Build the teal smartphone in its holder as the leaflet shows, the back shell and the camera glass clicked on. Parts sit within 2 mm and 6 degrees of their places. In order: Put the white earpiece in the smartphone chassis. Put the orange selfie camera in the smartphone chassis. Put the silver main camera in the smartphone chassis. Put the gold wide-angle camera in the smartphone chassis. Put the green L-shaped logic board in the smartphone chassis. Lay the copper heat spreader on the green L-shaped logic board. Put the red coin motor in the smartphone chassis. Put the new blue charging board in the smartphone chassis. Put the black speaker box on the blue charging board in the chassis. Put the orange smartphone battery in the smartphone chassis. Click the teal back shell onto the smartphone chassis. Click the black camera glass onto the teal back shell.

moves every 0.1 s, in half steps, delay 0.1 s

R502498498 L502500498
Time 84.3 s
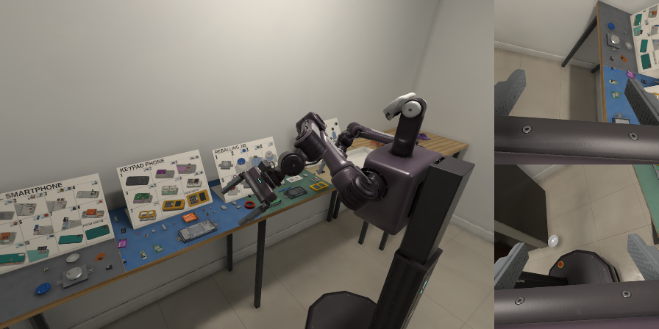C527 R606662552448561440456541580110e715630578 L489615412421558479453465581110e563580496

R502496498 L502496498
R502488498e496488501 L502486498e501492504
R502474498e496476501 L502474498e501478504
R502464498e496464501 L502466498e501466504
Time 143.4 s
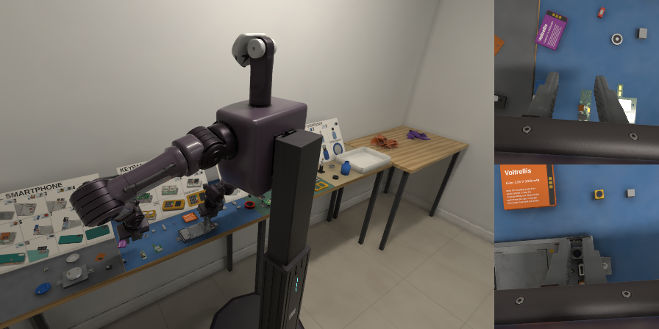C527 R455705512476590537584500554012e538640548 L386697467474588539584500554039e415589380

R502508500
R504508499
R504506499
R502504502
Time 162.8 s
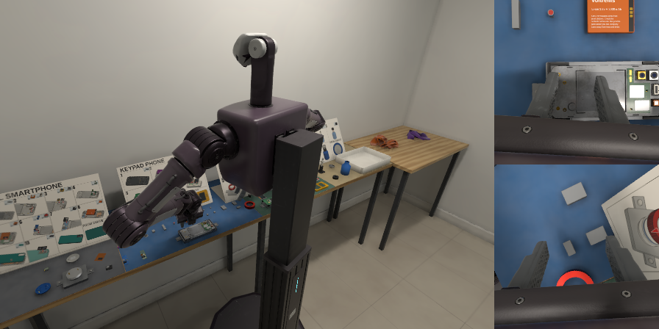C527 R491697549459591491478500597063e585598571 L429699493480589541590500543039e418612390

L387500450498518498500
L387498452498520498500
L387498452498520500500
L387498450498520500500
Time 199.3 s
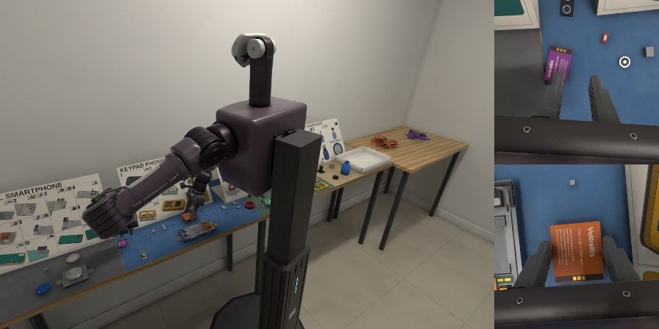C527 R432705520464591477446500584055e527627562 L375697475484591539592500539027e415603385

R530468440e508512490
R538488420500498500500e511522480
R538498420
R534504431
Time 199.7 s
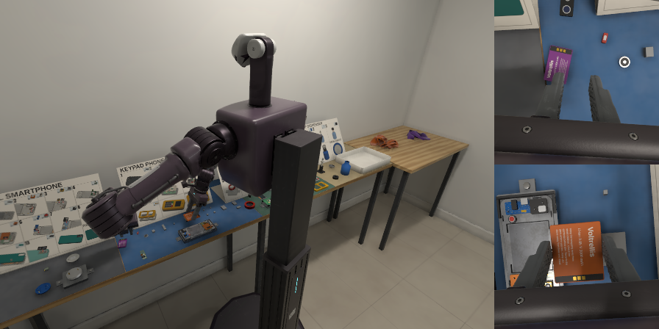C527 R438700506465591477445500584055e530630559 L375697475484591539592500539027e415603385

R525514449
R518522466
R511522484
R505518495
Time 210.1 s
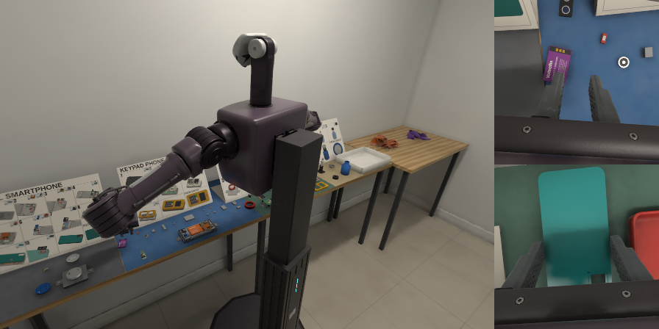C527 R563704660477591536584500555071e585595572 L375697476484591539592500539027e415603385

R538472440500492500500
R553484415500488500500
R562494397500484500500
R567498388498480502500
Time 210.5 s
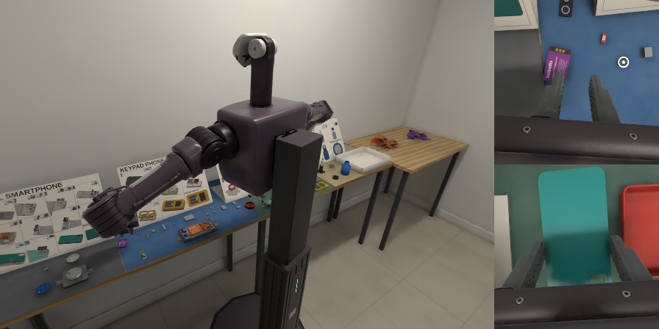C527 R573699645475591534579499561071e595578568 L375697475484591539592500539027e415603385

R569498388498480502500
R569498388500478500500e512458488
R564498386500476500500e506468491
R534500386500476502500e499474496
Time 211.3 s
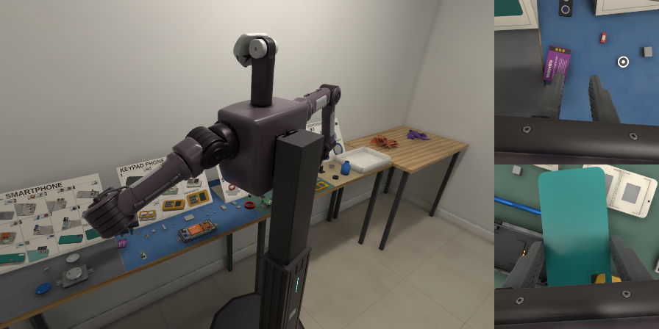C527 R583699598464591523553500585071e597562566 L375697475484591539592500539027e415603386

R389500425500472500500
R392500422500472500500
R392498422500470500500
R392498422500470500500
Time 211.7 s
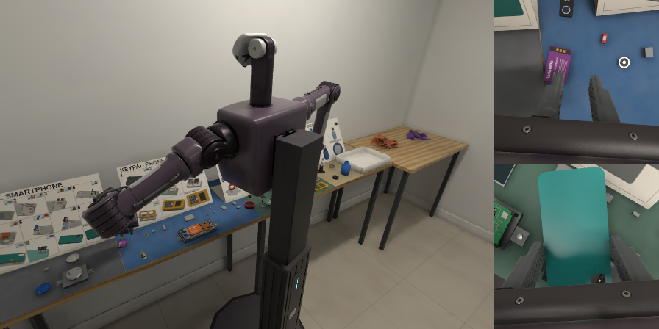C527 R558699581461591514533500594071e596562566 L375697475484591539592500539027e415603386

R392500424498470500500
R391500425498470500500
R391498425500470500500
R394498424500470500500
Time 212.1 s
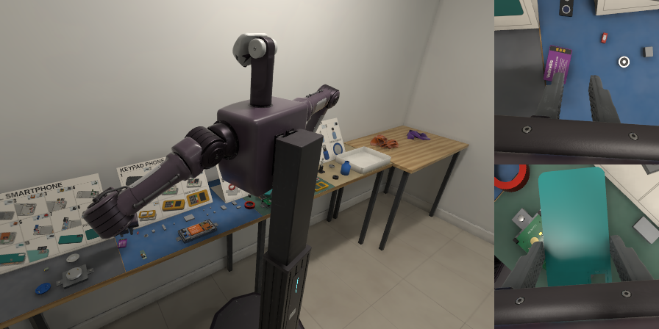C527 R533700564459591504510500600071e596570567 L375697475484591539592500539027e415603386

R394500424500470500500
R392500424500472500500
R394498424500474500500
R394498424498474500500
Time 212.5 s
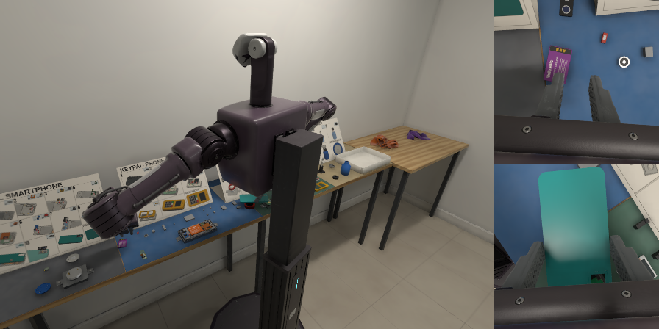C527 R509700548459591495488500599071e593590568 L375697475484591539592500539027e415603386

R394500424498474500500e443608502
R395500426500474500500
R393498426500476500500
R394498424500478500500
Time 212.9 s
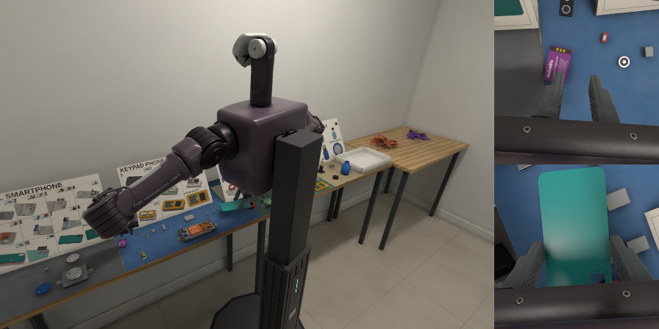C527 R485700531460591487468500595071e578613567 L375697475484591539592500539027e415603386

R397500425500478500500
R401500429500480500500
R406498434500484500500
R418498440500488500500
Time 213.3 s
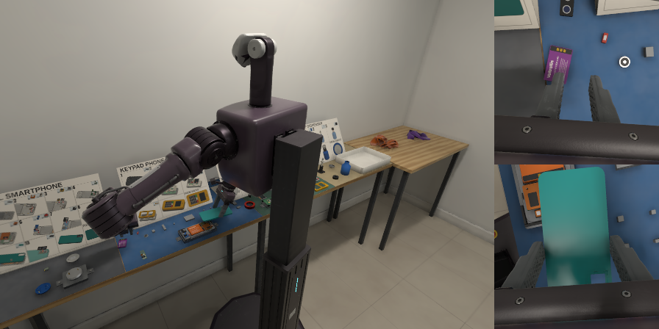C527 R462700515463591481453500588071e553629562 L375697475484591539592500539027e415603385

R429500448500490500500
R444504460500492502500
R458510469500494502500
R476518482498496500500
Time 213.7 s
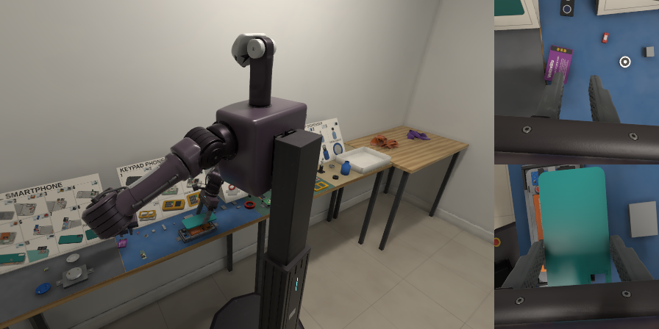C527 R447701505465591478447500585071e538634557 L375697475484591539592500539027e415603385

R493524493498498500500
R500516500
hold
hold
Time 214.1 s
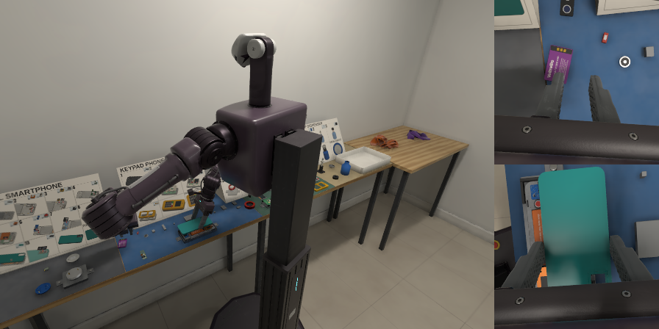C527 R444705503465591477446500584071e536634556 L375697475484591539592500539027e415603385

hold
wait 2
R504500501
hold
hold
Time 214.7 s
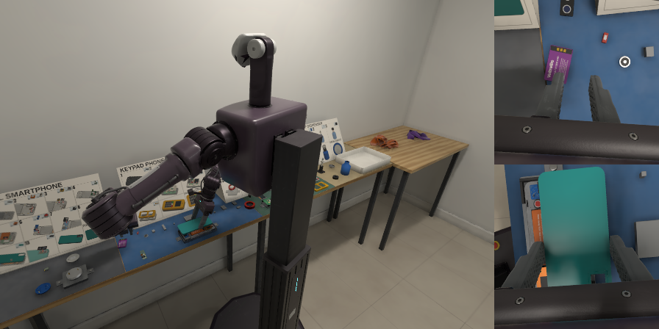C527 R444705503465591477446500584071e537634556 L375697475484591539592500539027e415603385

hold
R505500495
R510500490
R514498485
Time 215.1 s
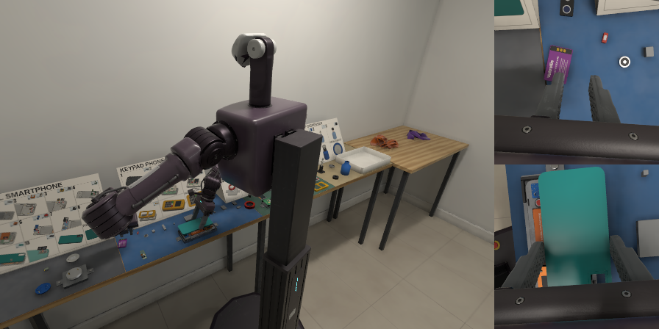C527 R445705502465591477446500584071e537635556 L375697475484591539592500539027e415603385

R514498485
R512500486
R510502488498498500500
R507504493
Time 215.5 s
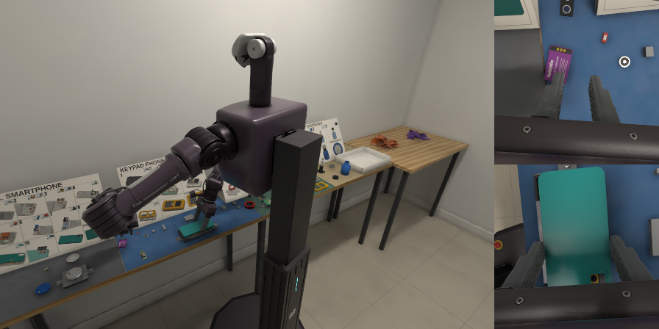C527 R447705499465591476445501584071e538635555 L375697475484591539592500539027e415603385

R504504499
R504502499
hold
hold
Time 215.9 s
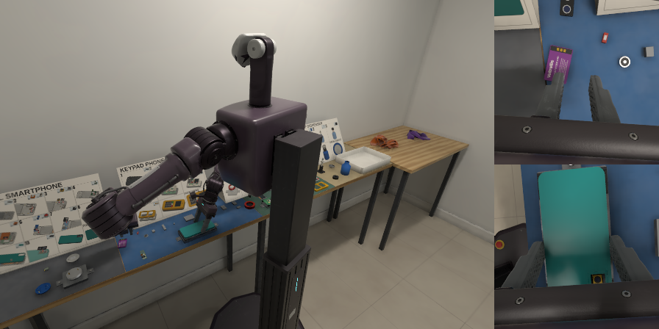C527 R448706499465591476445501584071e538635555 L375697475484591539592500539027e415603385

hold
R502502502
R500506502500502502500
R502506502
R502504502
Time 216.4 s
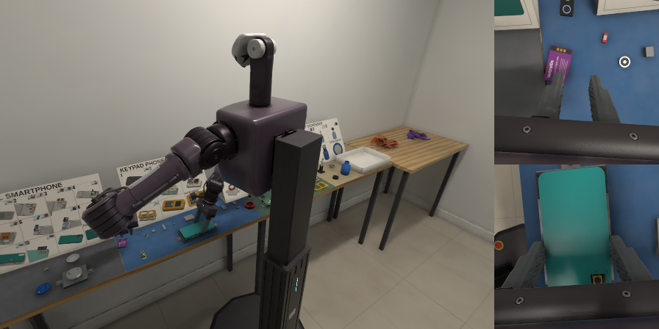C527 R448707499464590476446500584071e539635555 L375697475484591539592500539027e415603385

R502506502
R502506500
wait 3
R502506500
R502508500
R502510500
hold
hold
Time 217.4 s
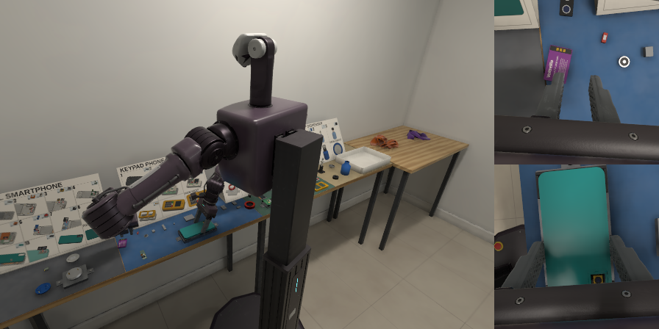C527 R448707499464590476446500584071e539635555 L375697475484591539592500539027e415603386

R502506500
R502502500
R502500500
R502498500
R502496502
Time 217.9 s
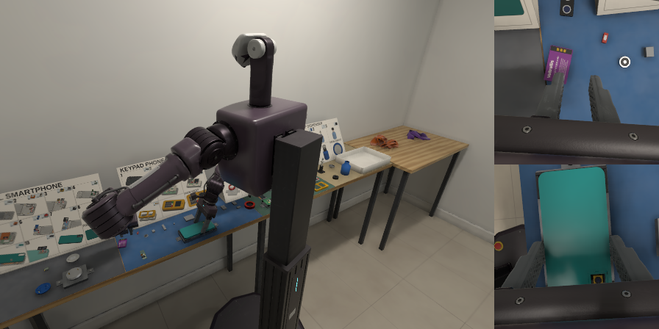C527 R448707499464590476446500584071e539635555 L375697475484591539592500539027e415603385

hold
R502496500
hold
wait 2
R502496500e501504496
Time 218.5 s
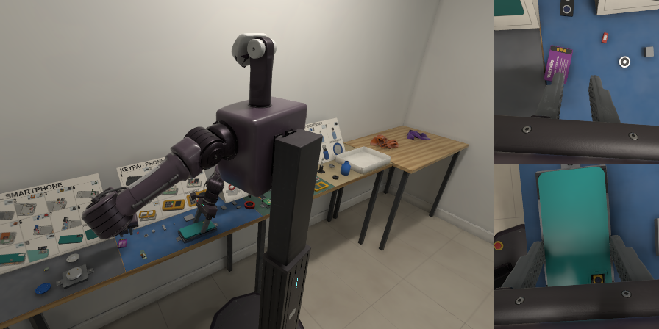C527 R448707499465591477446500584071e539635555 L375697475484591539592500539027e415603385

Re501504496
R502496500
hold
hold
hold
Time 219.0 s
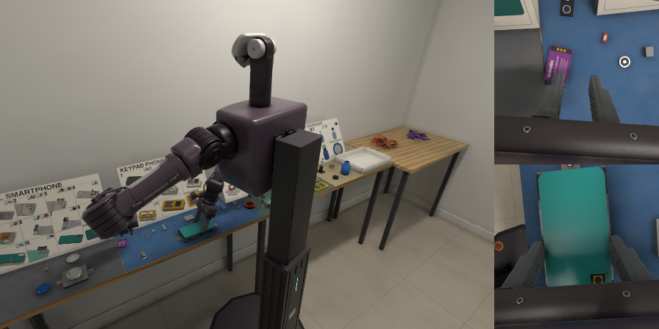C527 R447706499464591477446500584071e539636554 L375697475484591539592500539027e415603385

R504500501500500500490
R504502501
R504504499
R502504500500500500514
R502502502500500500504
R502500502
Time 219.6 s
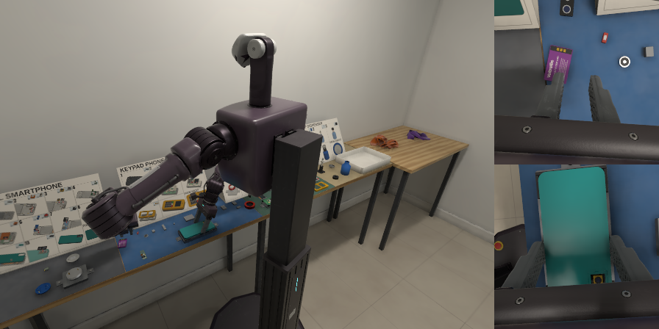C527 R448707499465591477446501584071e539636554 L375697475484591539592500539027e415603385

hold
hold
hold
R504496499 L502498502
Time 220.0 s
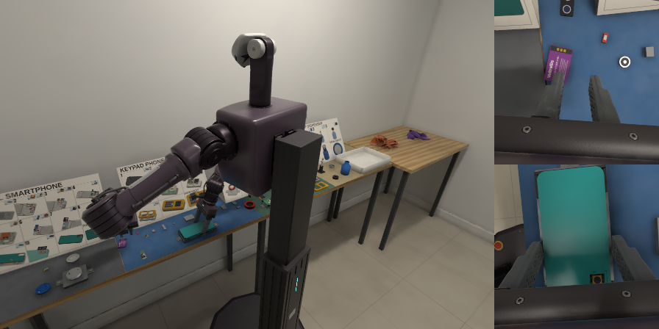C527 R448707499465591477446501584075e539636554 L375697475484591539592500539027e415603385

R504482499 L496498511
R505468503500504500500 L486500525
R520462519500516500500 L475502541
R539464537500530500500 L469504551
